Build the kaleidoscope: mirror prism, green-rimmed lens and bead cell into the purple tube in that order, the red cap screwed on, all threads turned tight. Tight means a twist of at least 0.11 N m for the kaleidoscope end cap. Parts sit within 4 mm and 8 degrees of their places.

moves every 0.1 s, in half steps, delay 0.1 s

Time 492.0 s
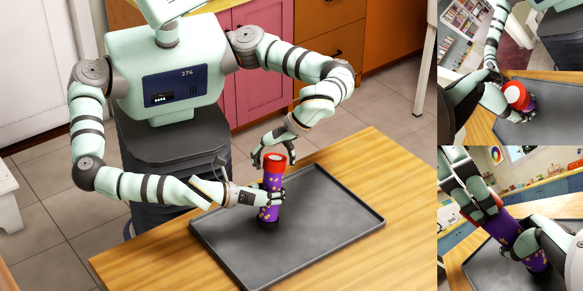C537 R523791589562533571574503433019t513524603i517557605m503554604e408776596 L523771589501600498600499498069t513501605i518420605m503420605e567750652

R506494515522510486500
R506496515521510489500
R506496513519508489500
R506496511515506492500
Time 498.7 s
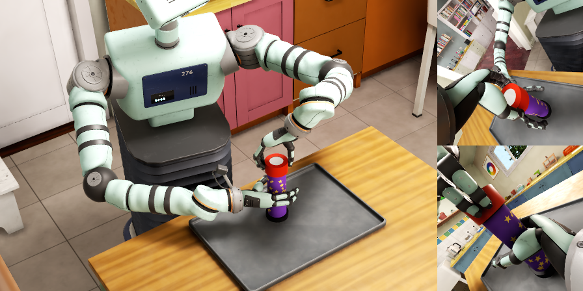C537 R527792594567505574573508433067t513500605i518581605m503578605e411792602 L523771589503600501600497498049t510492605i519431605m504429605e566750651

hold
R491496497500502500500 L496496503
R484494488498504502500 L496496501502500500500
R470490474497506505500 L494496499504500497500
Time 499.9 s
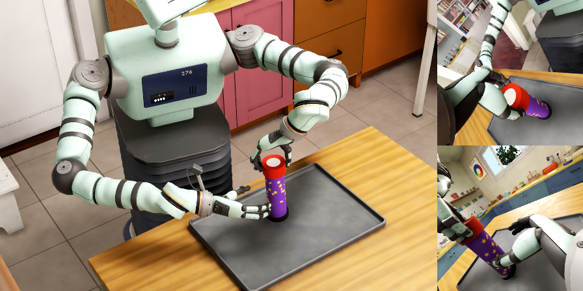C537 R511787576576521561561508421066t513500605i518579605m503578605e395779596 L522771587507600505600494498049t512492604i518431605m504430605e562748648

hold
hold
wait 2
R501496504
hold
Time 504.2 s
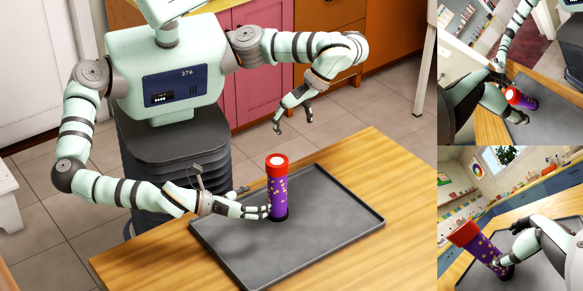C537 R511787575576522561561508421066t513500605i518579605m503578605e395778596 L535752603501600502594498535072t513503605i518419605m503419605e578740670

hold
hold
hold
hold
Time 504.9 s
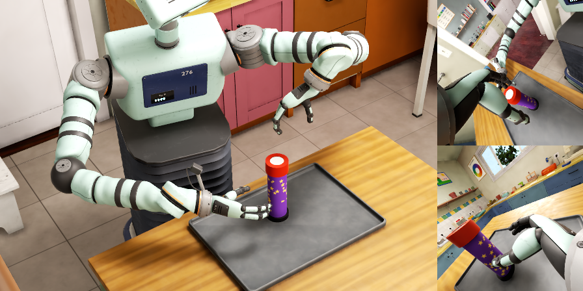C537 R511787575576522561561508421066t513500605i518579605m503578605e395778596 L535752603501600502593498536072t513503605i518419605m503419605e578740670

done
